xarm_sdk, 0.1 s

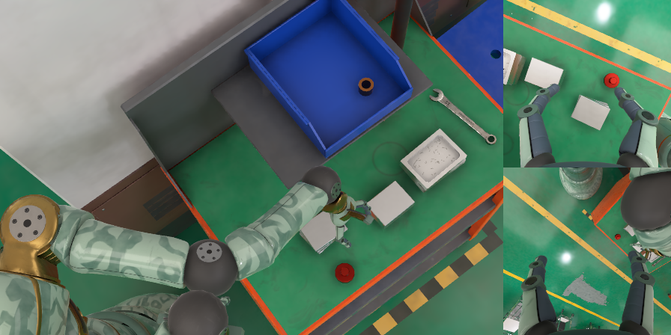R 355 48 484, 0 0 -100, 0 100 0, 83, tips 0 -50 96, 0 49 97. L 521 307 144, 41 -15 -90, -42 -91 -4, 59, tips 0 35 96, 0 -35 97. Camera 511 -27 1460, -15 31 -94, 98 16 -10
right.set_servo_cartesian([355.0, 47.9, 484.0, -179.9, -0.1, -180.0])
right.set_gripper_position(850)
right.move_thumb(0.0, -49.5, 96.5)
right.move_index(0.0, 49.0, 96.9)
left.set_servo_cartesian([521.5, 307.3, 144.3, -177.4, -25.4, -25.7])
left.set_gripper_position(604)
left.move_thumb(0.0, 35.3, 96.4)
left.move_index(0.0, -34.7, 97.1)

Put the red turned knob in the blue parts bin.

right.set_servo_cartesian([354.9, 48.0, 484.1, -179.9, 0.0, -180.0])
left.set_servo_cartesian([504.3, 279.7, 106.2, -178.8, -24.1, -30.1])
left.set_gripper_position(608)
left.move_thumb(0.0, 34.9, 96.4)
left.move_index(0.0, -35.1, 97.0)
